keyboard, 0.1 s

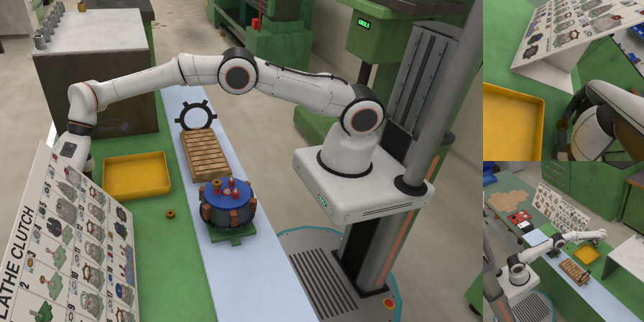R -436 669 708, -13 99 3, -16 0 -99, 9, tips 24 44 155, 25 87 156, 9 62 105, -14 57 94, -30 55 84. Base. Camera 1498, 2 59 81, 100 -4 0

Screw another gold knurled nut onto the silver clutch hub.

> x2 thumb 1 2 0 index 0 -1 -1 middle 0 0 -3 ring 0 0 -3 little 0 1 -1
